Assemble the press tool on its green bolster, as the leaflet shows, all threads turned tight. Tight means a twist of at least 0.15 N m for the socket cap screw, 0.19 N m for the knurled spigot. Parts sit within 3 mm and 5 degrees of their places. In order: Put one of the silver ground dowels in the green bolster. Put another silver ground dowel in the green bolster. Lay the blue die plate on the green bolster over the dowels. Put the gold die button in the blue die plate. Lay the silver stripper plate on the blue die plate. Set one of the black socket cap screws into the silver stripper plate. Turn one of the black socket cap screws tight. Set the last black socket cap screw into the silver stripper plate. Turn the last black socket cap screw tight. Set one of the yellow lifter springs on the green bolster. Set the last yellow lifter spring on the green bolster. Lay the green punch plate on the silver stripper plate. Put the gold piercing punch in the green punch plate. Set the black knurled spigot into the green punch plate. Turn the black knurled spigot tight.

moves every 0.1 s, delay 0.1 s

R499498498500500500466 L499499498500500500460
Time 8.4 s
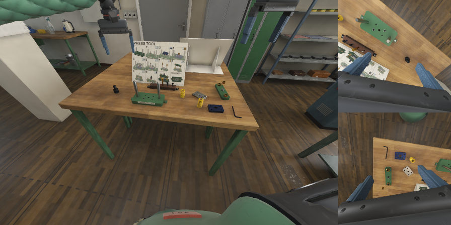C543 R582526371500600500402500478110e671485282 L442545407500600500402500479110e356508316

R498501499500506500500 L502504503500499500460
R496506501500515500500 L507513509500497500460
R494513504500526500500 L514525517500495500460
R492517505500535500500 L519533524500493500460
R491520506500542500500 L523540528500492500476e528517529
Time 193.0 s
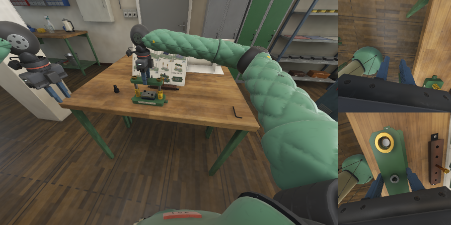C543 R470582402500600500516500599054e594544379 L390575351500600500531500595026e313537253

R502518499
R501517499
R502512499
R501506499
R501499499
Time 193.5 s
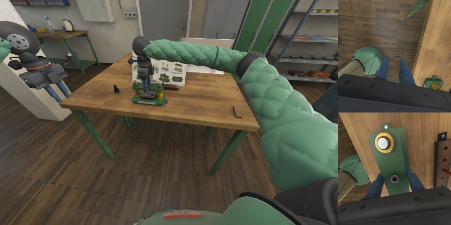C543 R470592402500600500516500599054e594549379 L390575351500600500531500595026e313537253

hold
hold
R502500499500500500518
hold
hold
hold
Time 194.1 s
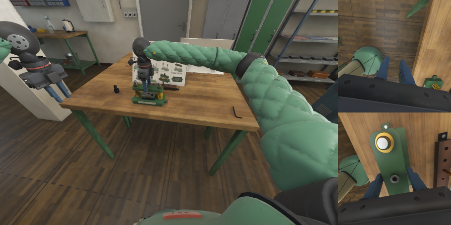C543 R470593402500600500515500599070e594550379 L390575351500600500531500595026e313537253

R501498500
R500488499
R501477501
R507469509
R514468520
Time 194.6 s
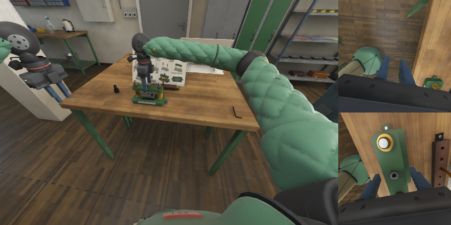C543 R470587403500600500515500599072e594548379 L390576351500600500531500595026e313537253

R521478533
R525492543
R528503548
R527508548e504503499
R526511544e501504500
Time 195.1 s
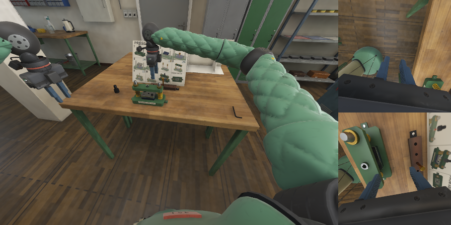C543 R481582423500600499516501599072e598545378 L390575352500600500531500595026e312537253

R525511542e499507501
R520509534
R514506524
R509503512
R504500504
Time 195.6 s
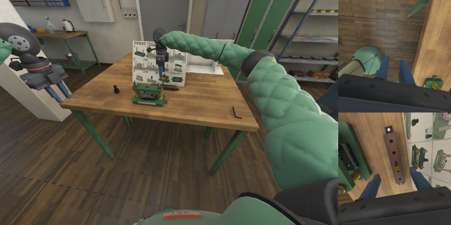C543 R491588440500600499516501599072e600547377 L390576351500600500531500595026e312537253

hold
hold
R501508499500500500460
R501518499
R501523499
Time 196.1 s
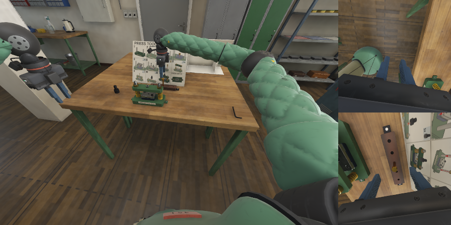C543 R491590441500600500515500599062e600548377 L390576351500600500531500595026e312537253

R501519499
R501511499
hold
hold
hold
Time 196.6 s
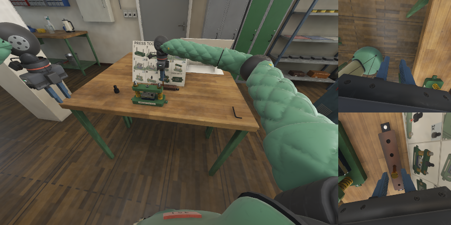C543 R491597441500600500515500599032e601552377 L390576351500600500531500595026e312537253

hold
R502499499500500500468
hold
hold
R501498499
hold
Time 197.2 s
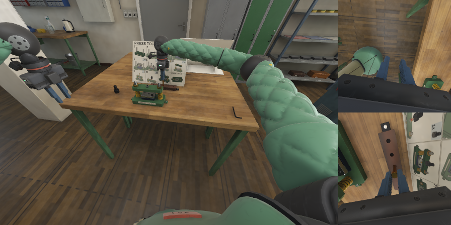C543 R491597441500600500515500599015e601552377 L390576351500600500531500595026e312537253

hold
R501494499
R501487499
R501481499
R500478498
R496473491
R490466479500499500500
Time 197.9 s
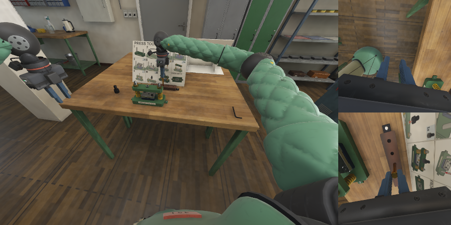C543 R491591441500600500515500599015e600549377 L390576351500600500531500595026e312537253

R484463468501498500500
R480465460500497500500
R477467455500497500500
R476470454499497500500
R475473453499497500500
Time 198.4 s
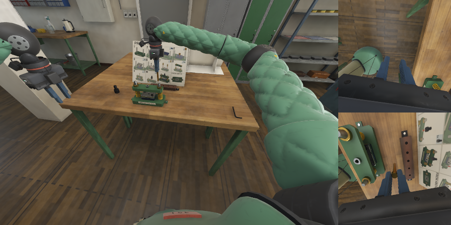C543 R482574425500600500512499599015e598542377 L390576351500600500531500595026e312537253

R476478453499497501500e482489503
R478487458500497501500
R485500470500498500500
R493507484
R499505494
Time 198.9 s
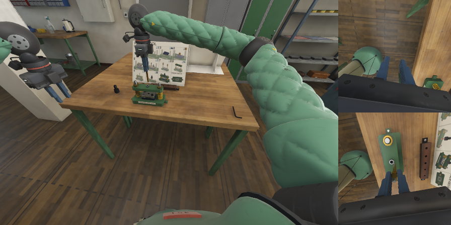C543 R471566404500600501507499600015e592536379 L390575352500600500531500595026e313537253

R501501498
hold
hold
R501500498
R501502499
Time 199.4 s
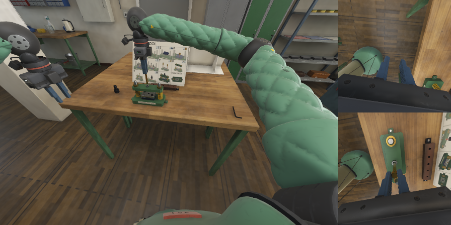C543 R470568403500600500507500600015e592537378 L390576352500600500531500595026e312537253

R501503499
R501502500500501500500
R501501500500507500500
R501500500500515501500
R501499499500519501500
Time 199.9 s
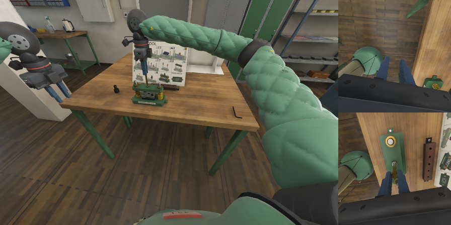C543 R470570403501600500511500599015e592538379 L390576352500600500531500595026e313537253

R501499498500520500500
R501499498500519500500
R502499498500519500500
R502499499500519500500
R502499500500519500500
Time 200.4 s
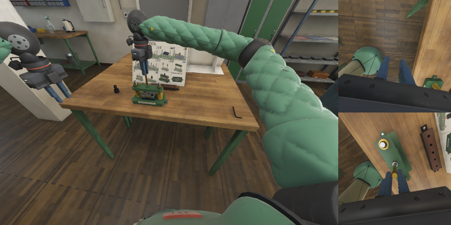C543 R470570402500600500544500590015e592537379 L390576352500600500531500595026e313537253

R502500500500520500500
R501501500500519500500
R501500499500512500500
hold
hold
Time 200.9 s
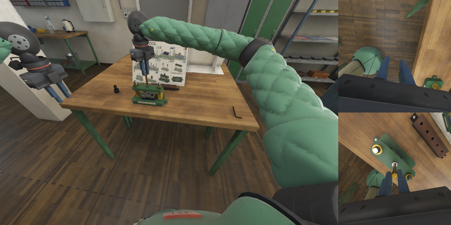C543 R470571403500600499569500572015e592536378 L390576352500600500531500595026e313537253

R501498499
R501499499
R501505499
R501512499
R501516499
R501516500
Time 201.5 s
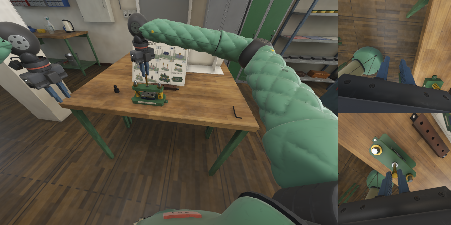C543 R470573403500600500569500572015e593538379 L390576352500600500531500595026e313537253

R501516500
R501515499
R501515499
R501514499e498506501
R501512499e498506501
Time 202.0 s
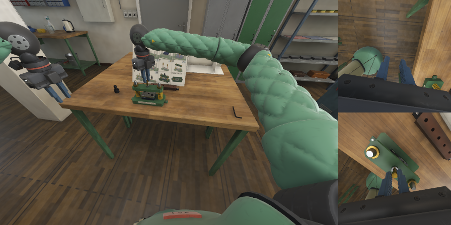C543 R470582403500600499569500572015e593542379 L390576352500600500531500595026e312537253

R501508499
R501505499
hold
hold
R500499500501500500539
hold
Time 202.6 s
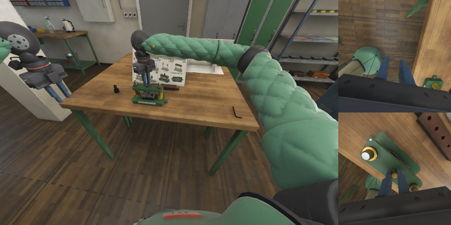C543 R470586403500600500569500572015e594543379 L390575352500600500531500595026e312537253

R501499499500500501500
R501499499
hold
hold
R500492499
